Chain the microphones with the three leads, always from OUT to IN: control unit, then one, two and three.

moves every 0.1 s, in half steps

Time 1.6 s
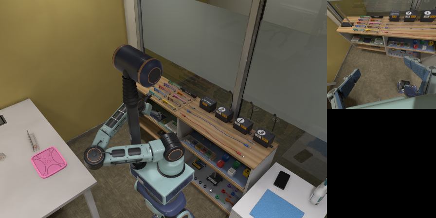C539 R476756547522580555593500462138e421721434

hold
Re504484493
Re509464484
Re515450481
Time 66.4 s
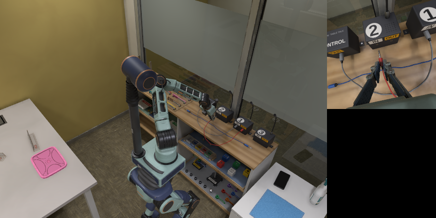C539 R590826617534589531568500427013e489723585

hold
hold
hold
R506496506500502500500
R511494512
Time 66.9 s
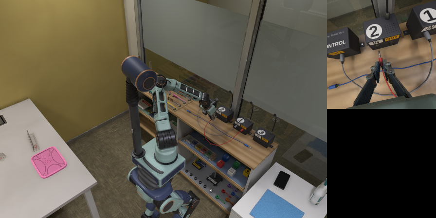C539 R590825618534589531567500426013e489723585

R516494517
R517496515501500498500
R517496515
R515498514
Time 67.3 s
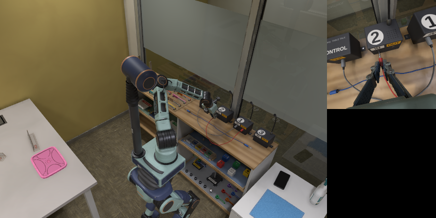C539 R594824621534589531567500426013e491724587

R515498514
R518498513501500498500
R518496513502500497500
R520496517505500496500
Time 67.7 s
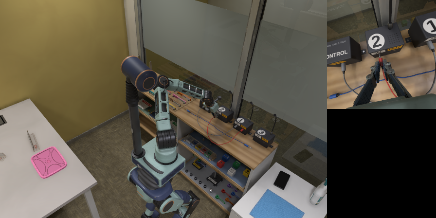C539 R597824623535589531567500426013e494726588

R523496519
R525496520e511514509
R527496524504500493500
R528496527
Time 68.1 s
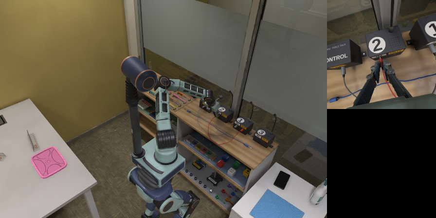C539 R599825625534589531567500426013e496728589

hold
R515494514
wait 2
R511496509
R506498506
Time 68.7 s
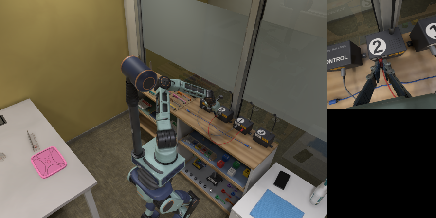C539 R600825626535588531568500426013e496728589

R502500501
R497502498
hold
hold
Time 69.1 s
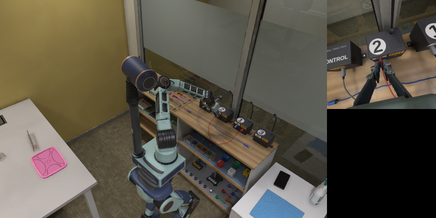C539 R600825626537587533567499426013e495727589

R498500499499500502518
hold
R498500499
hold
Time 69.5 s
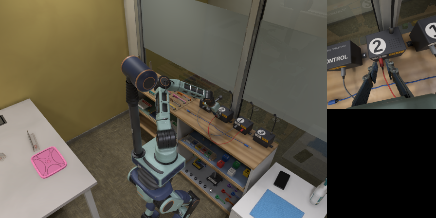C539 R599825626536587533567500426031e495727589

R498498499
R495490497
R488480493
R472470492500490500500
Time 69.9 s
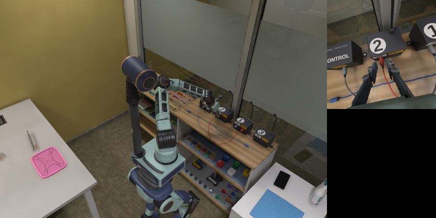C539 R598823625536587533567500426031e494726588

R458468495500480500500
R453474504500472500500
R453488511500466500500e491474480
R458496514500464500500
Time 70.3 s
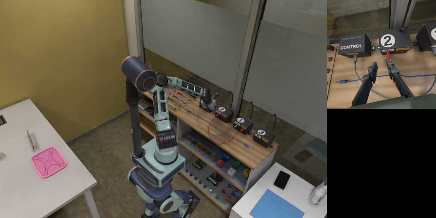C539 R588817625529587539581500441031e491718582

R463496517497464501500
R468498518497464501500
R470500519500462500500
R473498521500462500500
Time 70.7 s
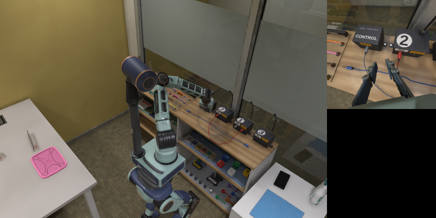C539 R581817629517588545594499465031e493715580

R473498521499464502500e518498502
R472500518499464502500e517502503
R472500518500464500500
R474500519500464500500
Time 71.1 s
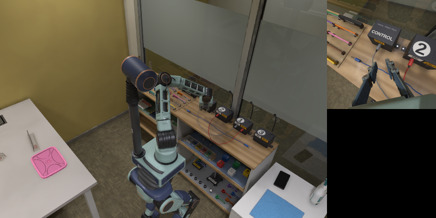C539 R575817633504588547600500493031e497715581

R474500519500464500500
R472500518498462499500
R474498519498464499500
R471502520500464500500
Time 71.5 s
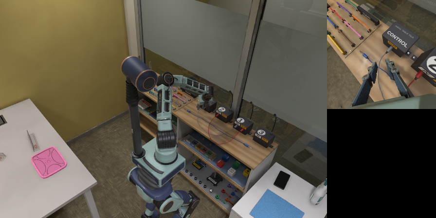C539 R569817638491588546598500520031e501715581

R472504518500464500500e514514511
R470506519500464500500
R470508521498464499500
R468514520498462499500
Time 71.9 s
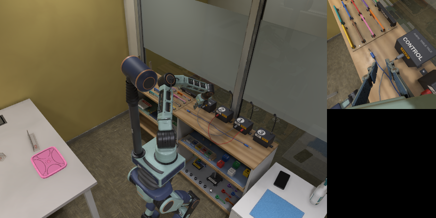C539 R563818642479589541589500546031e503718583

R466516521500462500500
R467520519500468500500
R470522519500472500500
R477518514500478500500
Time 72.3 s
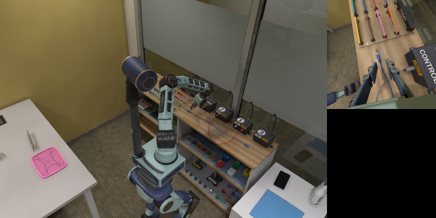C539 R555822646469589534574500567031e506723586

R486512508500488500500
R493504503500494500500
hold
hold
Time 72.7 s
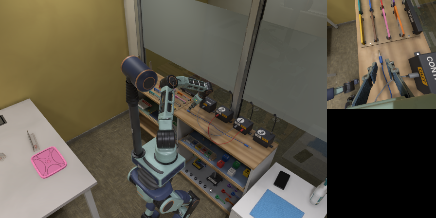C539 R553824647467589531570501572031e506724587

R500500500
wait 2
R495510504500502500500
R489522507
R484534511503502499500
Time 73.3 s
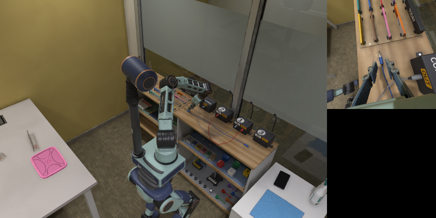C539 R552827648467589532570500571031e506725587

R484540511503502499500e488520511
R489536507
R496528502500502500500
R500514500
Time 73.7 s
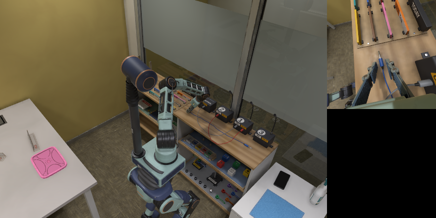C539 R550834649468589533572500570031e505729590

hold
hold
R500500500500500500469
hold
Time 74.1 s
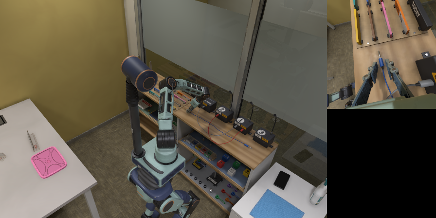C539 R550834649468589533572500570024e505729590

hold
hold
hold
hold
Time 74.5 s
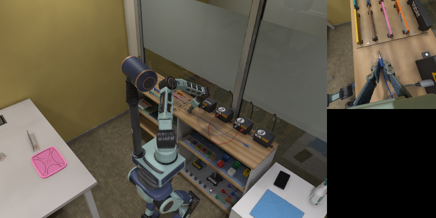C539 R550834649468589533572500570013e505729590

R500498500
R500488500
R501474498500502500500
R509456489500510500500
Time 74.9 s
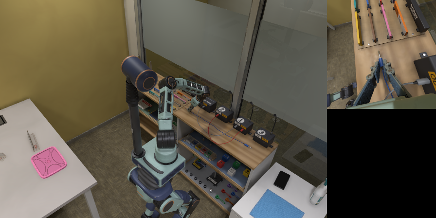C539 R550831649468589534573500569013e504727589

R519444481500520500500
R528444475500528500500
R531456470499534502500e483466478
R534468465499536502500e483474482
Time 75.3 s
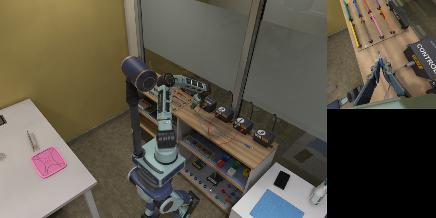C539 R556820643477589540586500551013e501719583

R535480463499536502500
R537488464500536500500
R538492462500536500500
R536496461498536499500
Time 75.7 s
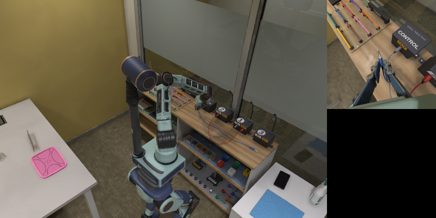C539 R564817635488588545597500525013e499714580

R536500461497536501500
R537500459499536502500e490494494
R537500459500536500500e489496495
R536500461500536500500e489496495
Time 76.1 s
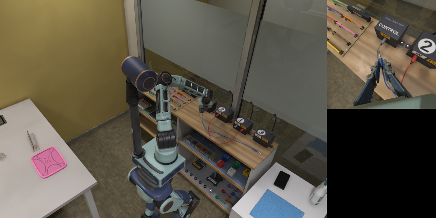C539 R572817626501589546600500498013e497712578

R537502459498536499500e490496496
R537502459498536499500e492498497
R536500461500536500500e493500500
R536502461500536500500e494502501
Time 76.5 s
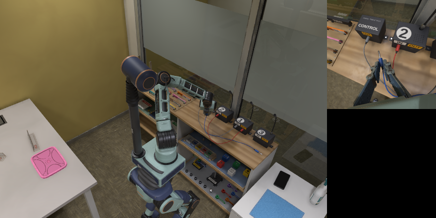C539 R580817618514589544596500471013e495711577

R538504462500536500500e495504504
R538506462500536500500e496508507
R537510464499536502500e498514511
R539516468499536502500
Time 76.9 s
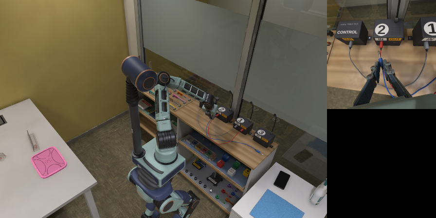C539 R588818610525589539584500446013e495713579

R541520471500536500500
R542526479498534499500
R538528488498530499500
R531524500500518500500
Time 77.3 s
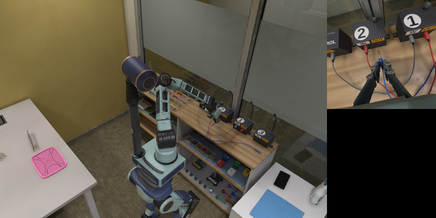C539 R597824606533589531569499428013e497718583

R522514509500508500500
R512506507
hold
hold
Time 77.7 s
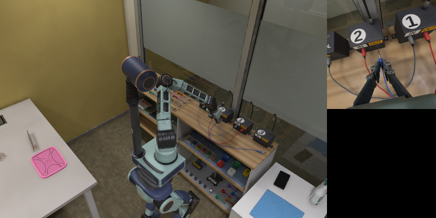C539 R599825607534589531568499427013e499721585

hold
hold
hold
R507498507
R513498513503500499500
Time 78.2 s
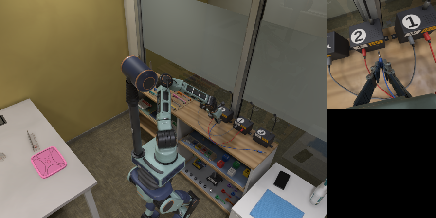C539 R600825608534589531568499427013e499721585

R516500517
R515500514e506514509
R515500514
R515498514
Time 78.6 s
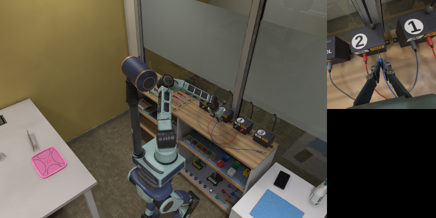C539 R603825611534589532568500427013e501723586

R515498514501502498500
R516498517
R517498515502500497500
R521496520
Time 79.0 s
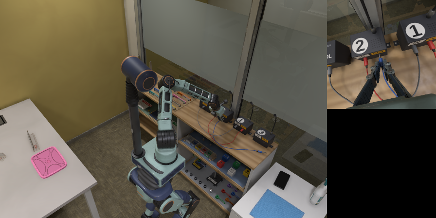C539 R606825613534588531568500426013e503725587

R521496520
R524494522505500496500
R528496527
R526496526
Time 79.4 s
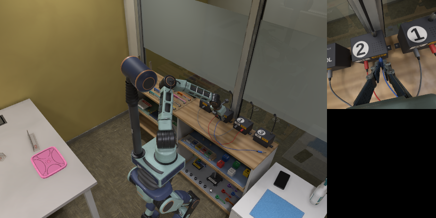C539 R608825616534589532568500426013e505726588

R521496520
R517494518504500493500
hold
R515494514
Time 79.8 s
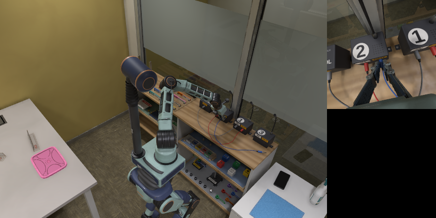C539 R609825616534589531568499426013e506727588

R513496513
R511496509
R506498506
R502500501
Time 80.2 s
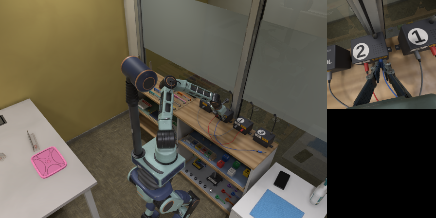C539 R609825616535588532568500426013e505726588

R497500498
R498500496
hold
hold
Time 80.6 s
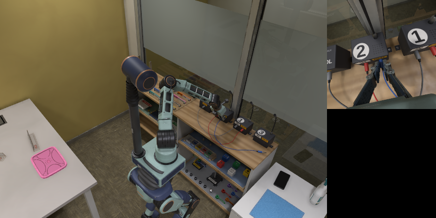C539 R609825616537587533568500426013e505725588

R498500496499500502518
hold
hold
hold
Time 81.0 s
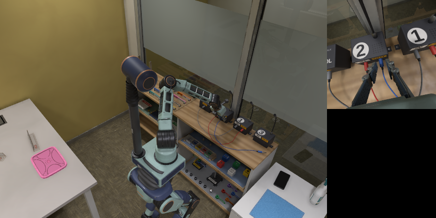C539 R609825616536587533568500426031e505725588

hold
hold
R497494498
R492484495
R490474478500506500500e479484492
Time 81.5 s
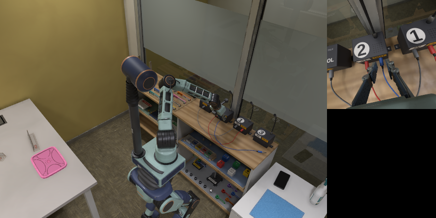C539 R607823615536587533567500426031e504724587

R493466451500514500500e475478487
R507468429500522500500e485478486
R529480415502530501500e506490494
R549494410499534502500
